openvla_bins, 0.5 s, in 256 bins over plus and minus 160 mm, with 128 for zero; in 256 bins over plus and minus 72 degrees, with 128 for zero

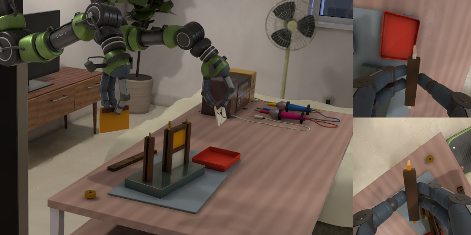R -161 -26 1533, -6 96 28, -61 -26 75, 11, tips 0 -14 144, 12 14 146, -12 14 146. L 137 -46 1876, 14 97 21, 92 -5 -38, 11, tips 0 14 144, 12 -14 146, -12 -14 146. Base. Camera 700, 6 -96 -28

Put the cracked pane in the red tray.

128 128 128 128 128 128 0 128 128 128 128 128 128 128 128 128 140 193 164 127 126 124 0 128 128 128 128 128 128 128 128 128 128 128 128
